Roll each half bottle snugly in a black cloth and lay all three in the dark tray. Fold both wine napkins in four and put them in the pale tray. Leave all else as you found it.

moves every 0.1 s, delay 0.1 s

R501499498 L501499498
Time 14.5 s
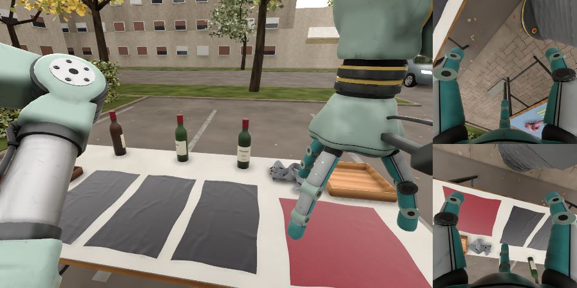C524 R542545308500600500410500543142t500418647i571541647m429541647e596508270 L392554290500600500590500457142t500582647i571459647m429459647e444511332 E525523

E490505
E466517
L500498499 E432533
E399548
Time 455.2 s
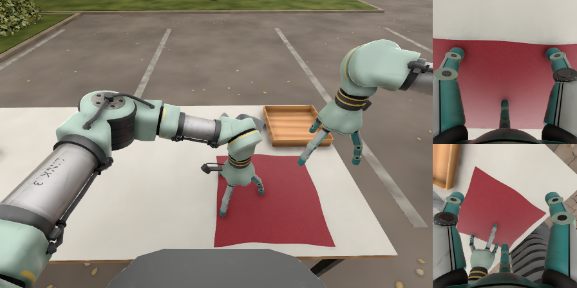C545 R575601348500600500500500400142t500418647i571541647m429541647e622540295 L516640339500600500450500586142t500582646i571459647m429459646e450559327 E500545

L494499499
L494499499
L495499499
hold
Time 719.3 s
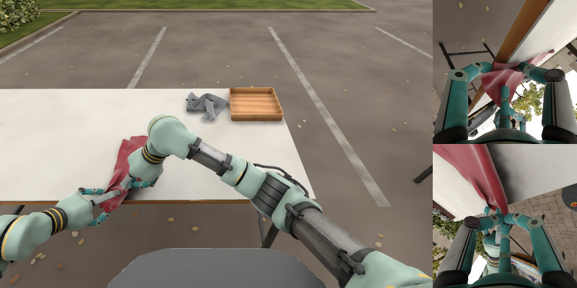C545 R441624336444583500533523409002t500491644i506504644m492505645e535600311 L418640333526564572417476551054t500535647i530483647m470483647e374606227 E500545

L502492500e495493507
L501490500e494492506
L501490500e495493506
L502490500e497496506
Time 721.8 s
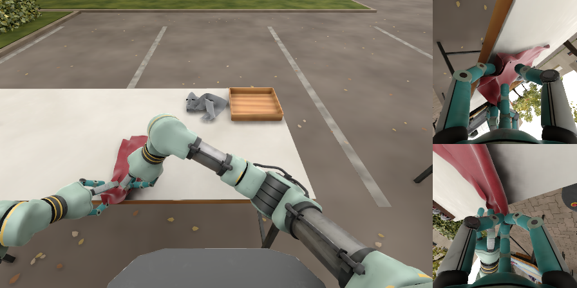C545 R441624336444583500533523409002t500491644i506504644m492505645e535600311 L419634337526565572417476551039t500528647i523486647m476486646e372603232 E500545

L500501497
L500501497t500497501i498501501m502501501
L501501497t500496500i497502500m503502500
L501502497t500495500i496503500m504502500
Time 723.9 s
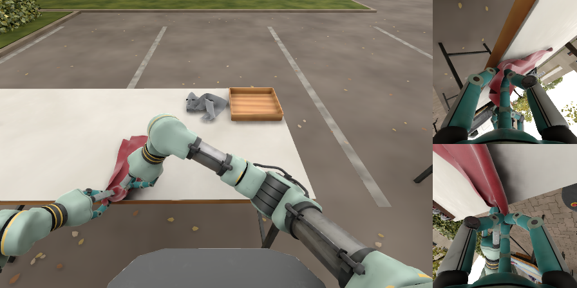C545 R441624336444583500533523409002t500491644i506504644m492505645e535600311 L418637334526564572417476551001t500505648i510492649m493496648e373605228 E500545

Lt500483490i478515485m520511486
hold
Lt500483490
L500497499
R501498500 L500495499
L500492500
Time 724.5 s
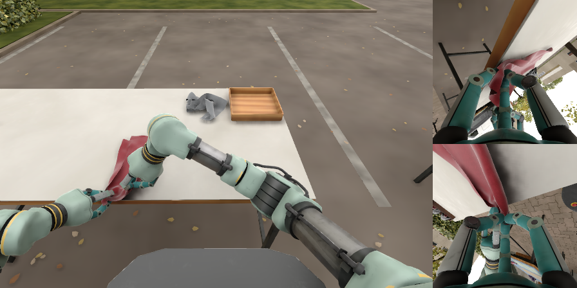C545 R441624337444583500533523409002t500491644i506504644m492505645e535600311 L418637334526565572417476551000t500504648i509492649m494496648e373604228 E500545

R501497500 L500489501
R501496501 L499485502
R502495502 L499483503
R502494502 L499481504e492487510
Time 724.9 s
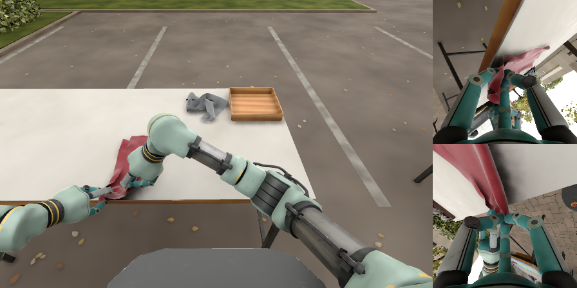C545 R441623337444583500533523409002t500491644i506504644m492505645e535599311 L418632335526564572417476551000t500504648i509492649m494496648e371602230 E500545

R502494503 L499481505500501499500
R502493504 L499481506499501500500
R502493504500500499500 L499482506498500501500
R502492504 L499482507496500502500
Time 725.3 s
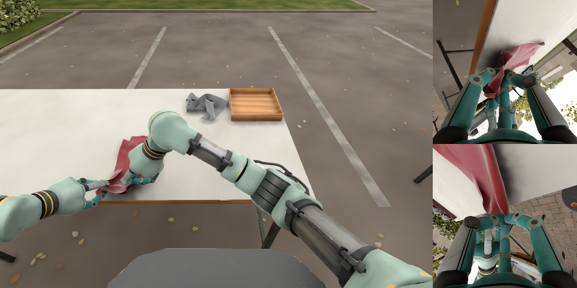C545 R442622339444583500533523409002t500491644i506504644m492505645e535598312 L417627338526565571418477552000t500504648i509492649m494496648e368598235 E500545

R503491505 L499481507495500502500
R503490506 L500481508495500502500
R504489507 L500482509495500502500
R504489507 L500484509495500501500
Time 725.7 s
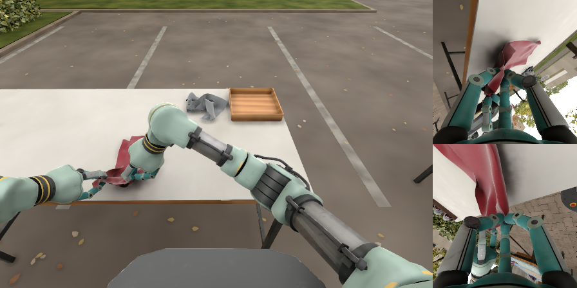C545 R442619341444583500533523409002t500491644i506504644m492505645e535595314 L416621341524570567418478553000t500504648i509492649m494496648e365592243 E500545

R503490506 L500486508495500501500
R503492505 L500488506
R502493503 L501490505498501501500
L500493503499500501500
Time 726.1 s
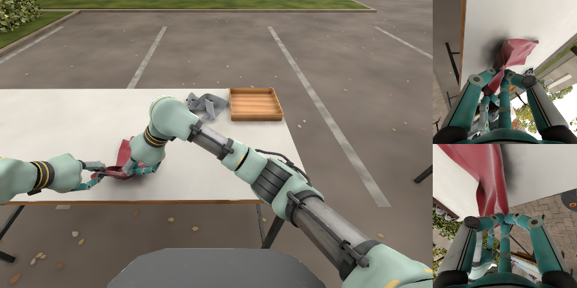C545 R443616343444583500534523409002t500491644i506504644m492505645e535592315 L416617343524574563419480554000t500504648i509492649m494496648e365589249 E500545

L501496501499500501500
hold
R501498499
hold
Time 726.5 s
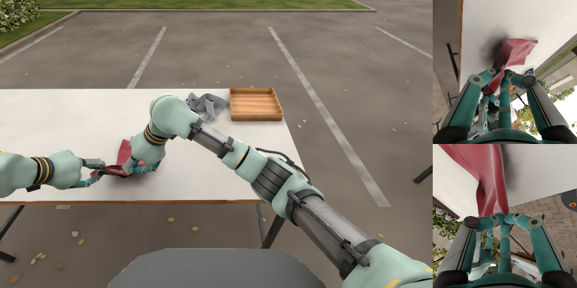C545 R443616344444583500533523409002t500491644i506504644m492505645e535592315 L416616344523574563419479555000t500504648i509492649m494496648e365588250 E500545

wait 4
R501498499502500500500
R501498500503501500500
R501498500504501499500 L501498500501500501500
R501497500505501498500 L501498501
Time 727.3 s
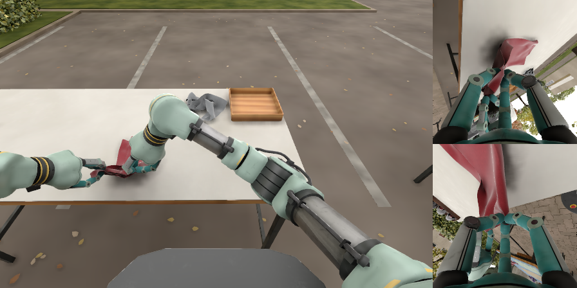C545 R443616344445583503533525409002t500491644i506504644m492505645e535592315 L416616344523574563419479554000t500504648i509492649m494496648e365588250 E500545

R501495501507501498500 L501497502501501501500
R500494501509501497500 L501496502501501501500
R500493502511501497500 L501494503502501502500
R500491503512501496500 L501492504502501502500
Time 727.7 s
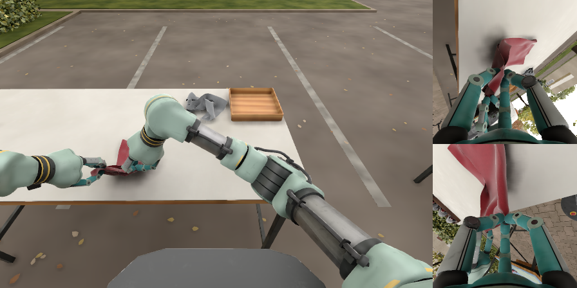C545 R443615345448584512533533412002t500491644i507504644m492505645e535591315 L416615345522574564420477555000t500504648i509492649m494496648e365588251 E500545

R501489504513502496500e494496501 L502491505502501502500
R501488504513502496500 L502490505501501502500
R501487504513502496500 L502489505501501502500
R500486505513502496500 L501487506502501502500
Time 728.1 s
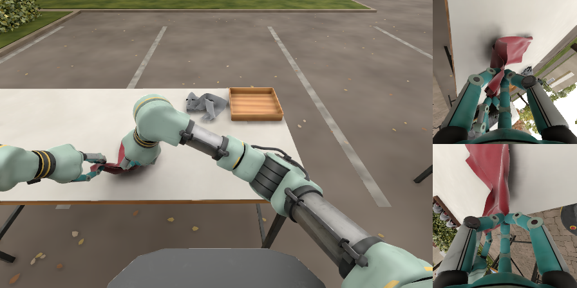C545 R443611348453584527533545417002t500491644i507504644m492505645e534589316 L416612348522573565421474556000t500504648i509492649m494496648e365587254 E500545

R500485505513502496500 L501486507502501502500
R500484505512502496500 L502486507502501502500
R501483506512502496500 L502484507502501502500
R501483506513502496500 L502484507502501502500
